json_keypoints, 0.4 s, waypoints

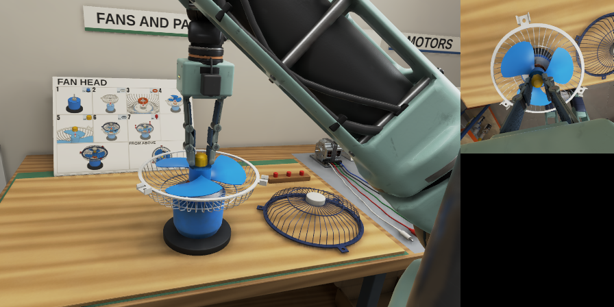R 462 232 202, 0 1 -100, 25 -97 -1, 27. Base. Camera -163 246 447, 93 -11 -36, -9 -99 7
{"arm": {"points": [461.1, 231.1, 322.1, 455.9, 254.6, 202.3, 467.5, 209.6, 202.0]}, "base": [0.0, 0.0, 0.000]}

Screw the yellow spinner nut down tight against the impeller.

{"arm": {"points": [461.9, 230.9, 322.1, 455.6, 259.2, 202.3, 469.6, 204.3, 201.9]}, "base": [0.0, 0.2, 0.000]}
